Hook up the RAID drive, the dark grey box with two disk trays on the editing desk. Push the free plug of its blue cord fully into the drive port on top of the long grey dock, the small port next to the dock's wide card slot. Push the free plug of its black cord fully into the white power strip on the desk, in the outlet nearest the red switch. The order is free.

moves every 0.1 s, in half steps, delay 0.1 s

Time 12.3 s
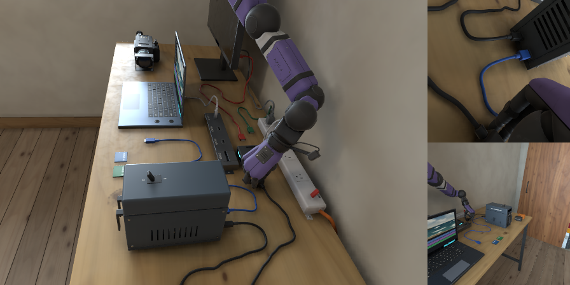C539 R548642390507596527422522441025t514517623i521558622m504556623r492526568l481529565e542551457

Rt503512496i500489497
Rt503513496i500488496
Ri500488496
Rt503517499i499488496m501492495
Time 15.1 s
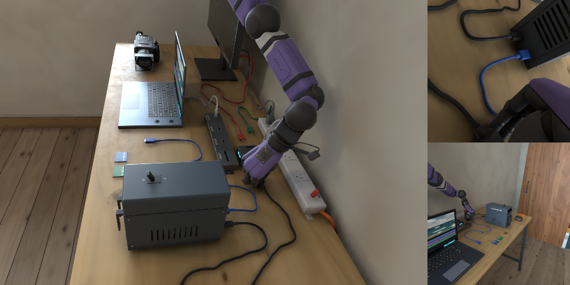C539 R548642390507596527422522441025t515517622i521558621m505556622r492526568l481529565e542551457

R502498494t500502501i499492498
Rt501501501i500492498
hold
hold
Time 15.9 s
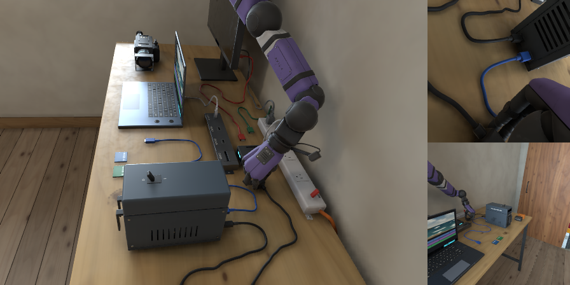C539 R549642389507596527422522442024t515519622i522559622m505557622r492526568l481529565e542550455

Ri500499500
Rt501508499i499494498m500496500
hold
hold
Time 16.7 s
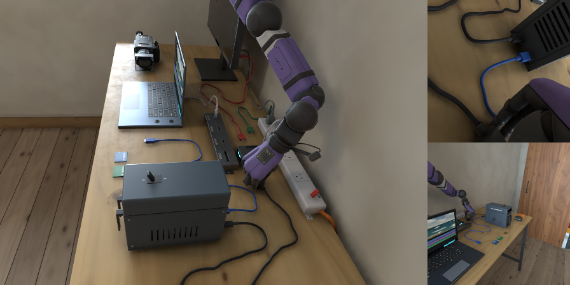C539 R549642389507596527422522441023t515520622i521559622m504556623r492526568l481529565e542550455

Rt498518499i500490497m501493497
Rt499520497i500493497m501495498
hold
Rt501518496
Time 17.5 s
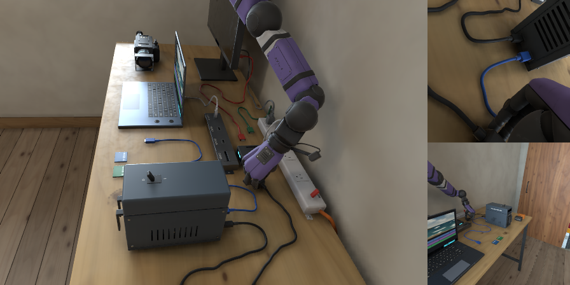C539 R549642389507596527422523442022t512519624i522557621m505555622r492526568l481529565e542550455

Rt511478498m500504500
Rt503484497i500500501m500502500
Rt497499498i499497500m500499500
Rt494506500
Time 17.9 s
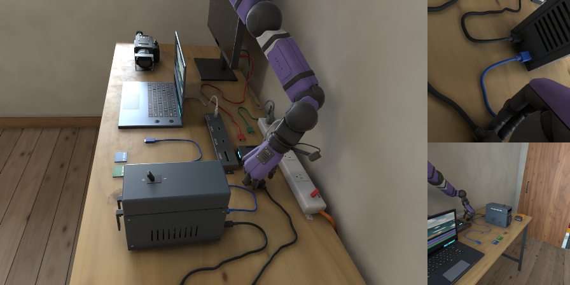C539 R549642389507596527422522442047t522497623i522559622m504559622r492526568l481529565e542550455

Rt496508500i500499500
hold
hold
R500500498t499501500
R498500494
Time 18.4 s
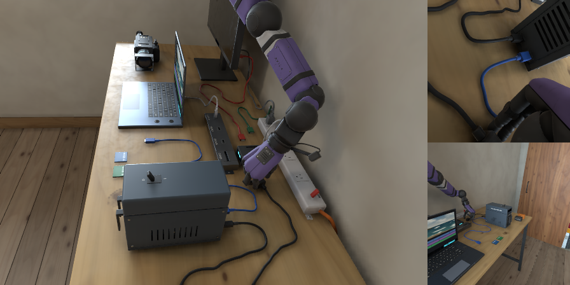C539 R549642389507596527422522441038t515504622i522557622m505557622r492526568l481529565e542550456

R499500492t500501500
R502500494
hold
R502500498
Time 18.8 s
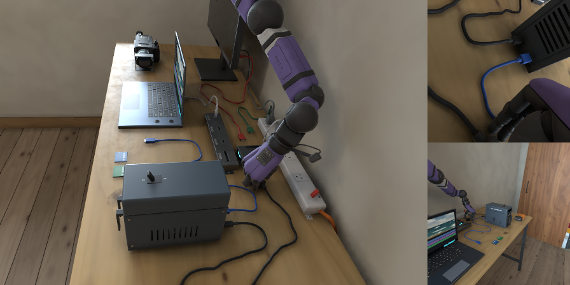C539 R549642388507596527422522442037t515505622i522557622m505557622r492526568l481529565e542547454

hold
hold
Rt500507500
Rt500515500
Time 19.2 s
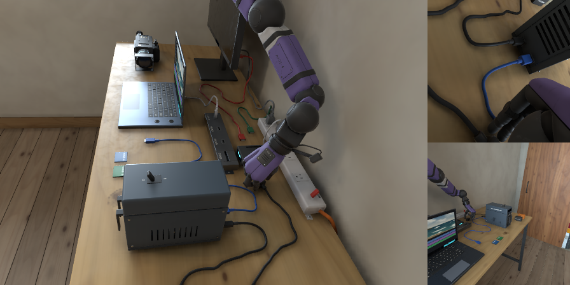C539 R549642387507596527422522441037t515505622i522557622m505557622r492526568l481529565e543546453

hold
hold
Rt500506499i499499500
Rt500508498i499498499
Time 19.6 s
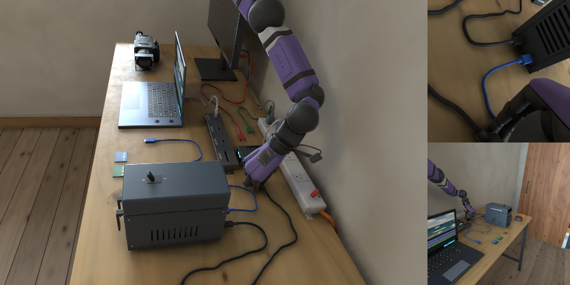C539 R549642387507596527422522442026t515517623i522558622m505557622r492526568l481529565e543546453

Rt501510498i499496499
Rt501511498i499494499
Rt502511498i499491498m499498501
Ri500488496
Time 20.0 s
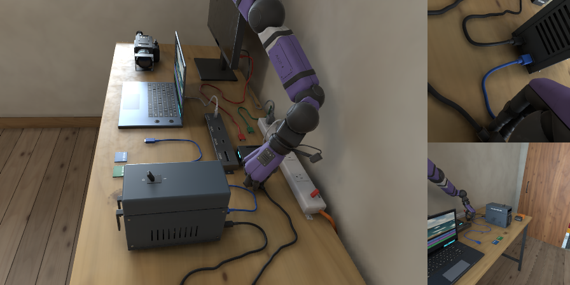C539 R549642387507596527422522441024t514520622i521559622m504557622r492526568l481529565e543546453

hold
hold
Rt500507500i500493498m501495497
Rt501517500i499492497m501488494
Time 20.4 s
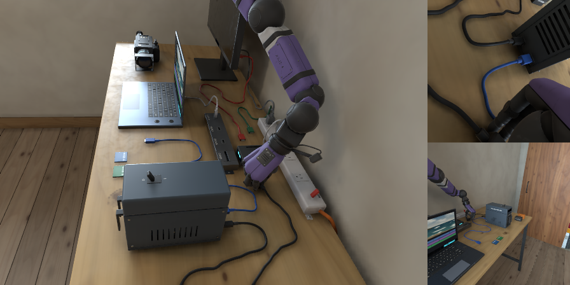C539 R549642387507596527422522442023t514519622i522557622m503556624r492526568l481529565e543546453

Rt500517499i499490496m501489494
Rt500518498m501491495
Rt499519497m501493496
hold
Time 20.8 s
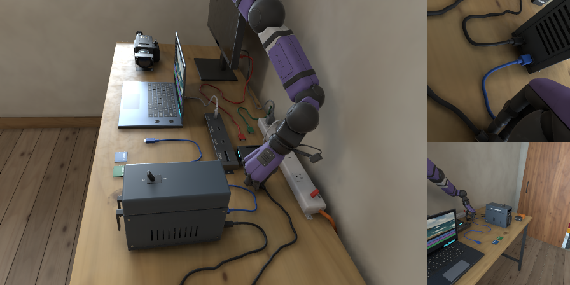C539 R549642387507596527422523442022t514518624i521556621m504554622r492526568l481529565e543546453

Rt499519497
hold
hold
R502486496500498498500
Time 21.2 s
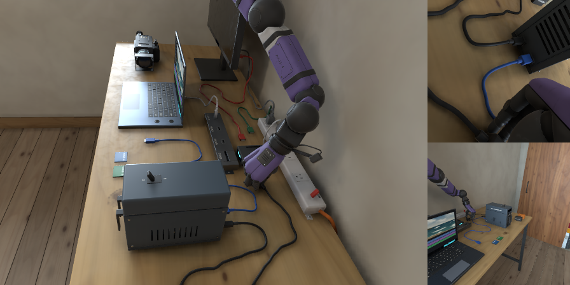C539 R549642387507596527422523442022t513518624i521556621m504555622r492526568l481529565e543546453

R505472488500496496500
R513468469501490490500
R522472450505484484500
R525478436504478478500
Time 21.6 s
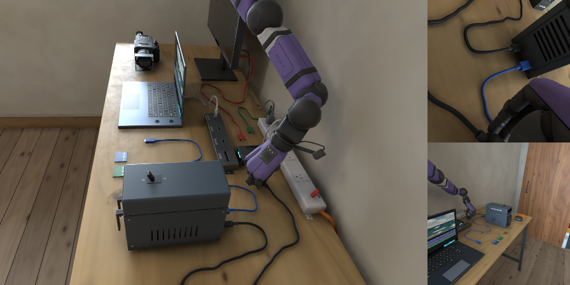C539 R551637385510595528425525439022t512519624i521556621m504555622r492526568l481529565e542547453

R527484434502476474500
R523494440500474472500
R520498446498474472500
R514502457498474472500
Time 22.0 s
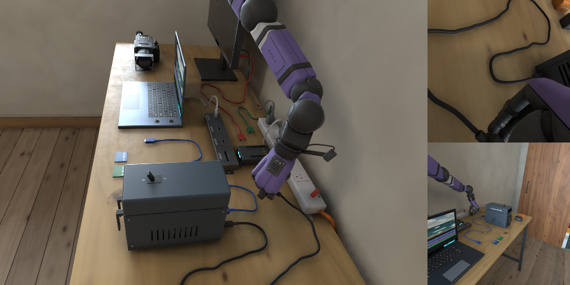C539 R556634372520592533441538428022t512519624i521556621m504555622r492526568l481529565e535545448

R511504465496474472500
R508502473496472470500
R506500481494474470500
R503498490494474470500
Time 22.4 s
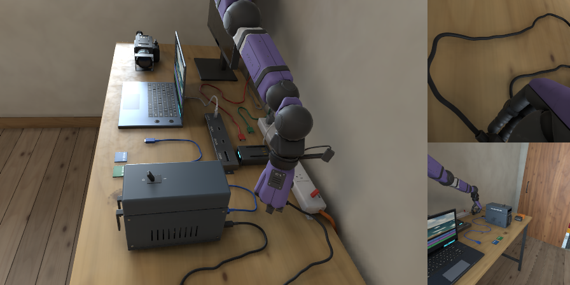C539 R559634365530588536464545418022t512519624i521556621m504555622r492526568l481529565e524549445

R504498498492476471500
R500496504491478469500
R501498510491480467500
R499496516491482465500
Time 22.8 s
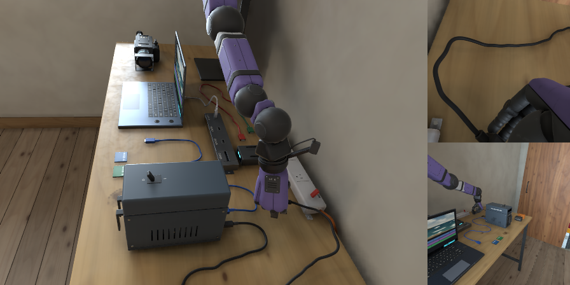C539 R560633364541584537488545412022t512519624i521556621m504555622r492526568l481529565e514554445

R502494522489482465500
R499494532489482465500
R499490536491482467500
R499484536491484467500
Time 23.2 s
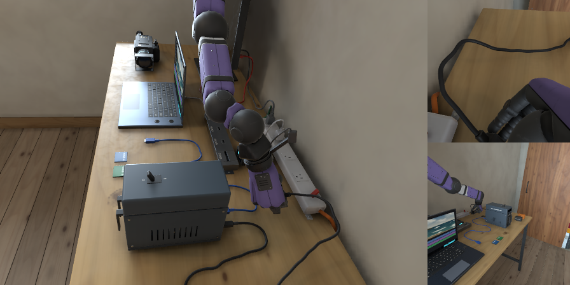C539 R560632369554575537510539408022t512519624i521556621m504555622r492526568l481529565e505559447

R499482536493486468500
R497482536496486472500
R497480532496488476500
R496482526496490480500
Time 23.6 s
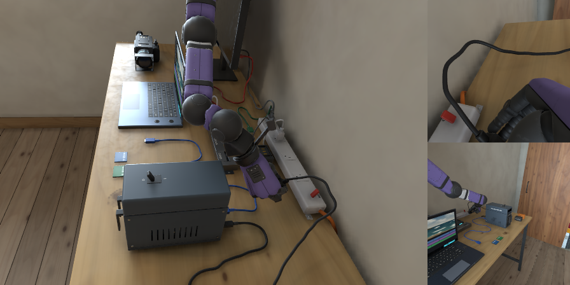C539 R560628376565565540527530408022t512519624i521556621m504555622r492526568l481529565e498563450

R494486523497492484500
R497490510499496490500
R498496504
hold
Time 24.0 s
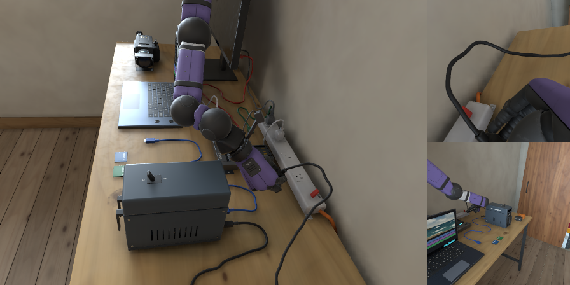C539 R559625380569558542535524409022t512519624i521556621m504555622r492526568l481529565e495564451

hold
hold
R502500502 B499500500
R504500502 B498500500
R506500502 B497500500
